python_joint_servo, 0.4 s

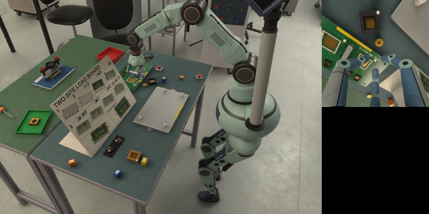R joints 6 35 85 1 53 -94, 549 -58 79, -1 1 -100, 6 100 1, 34, tips 0 -25 147, 22 12 147, -22 12 146. Torso joints 275. Base. Camera 161 1122 987, 15 -71 -68, -98 -21 1
arm.servo_j([0.106, 0.607, 1.478, 0.025, 0.926, -1.634])
arm.gripper.move(0.034)
arm.move_thumb(0.000, -0.025, 0.147)
arm.move_index(0.022, 0.012, 0.147)
arm.move_middle(-0.022, 0.012, 0.146)
torso.move(0.275)
base.move(0.000, 0.000, 0.000)

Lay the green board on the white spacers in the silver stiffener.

arm.servo_j([0.207, 0.799, 1.120, 0.029, 1.086, -1.617])
